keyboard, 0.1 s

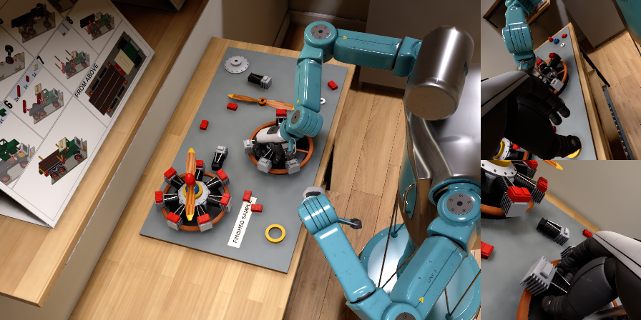R -14 1351 993, -4 100 -6, -85 0 52, 27, tips 15 25 124, 21 67 126, 4 68 125. L 97 1213 702, 0 100 0, 4 0 -100, 28, tips 15 -25 125, 22 -68 126, 4 -68 126. Base. Camera 1427, -6 81 59, 100 7 0

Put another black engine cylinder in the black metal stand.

R> thumb 0 -3 1 index 0 2 1 middle 0 1 1
